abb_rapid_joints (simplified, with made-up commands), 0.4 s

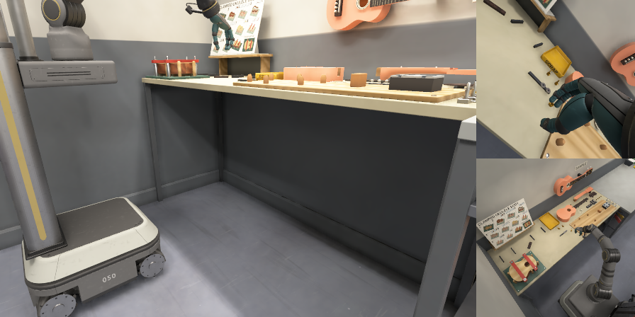R joints 50 35 14 85 28 35 -61, 514 -284 935, 0 0 -100, 100 1 0, 31, tips 13 18 104, 20 61 105, 5 61 105. Torso joints 527. Base. Camera -145 -1203 877, 59 74 -32, 78 -62 -1
MoveAbsJ [50.3,34.8,13.7,85.5,28.1,35.1,-60.9], v10, fine, tool0;
g_MoveTo 30.9;
Set_thumb [12.6,17.7,104.4];
Set_index [20.0,61.2,105.5];
Set_middle [5.4,61.3,105.4];
Set_torso [526.5];
Set_base [0.0,0.0,0.0];

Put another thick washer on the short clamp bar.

g_MoveTo 31.4;
Set_thumb [12.3,17.0,104.7];
Set_index [20.0,61.4,105.5];
Set_middle [5.4,60.8,105.5];
Set_base [89.1,14.8,-0.2];
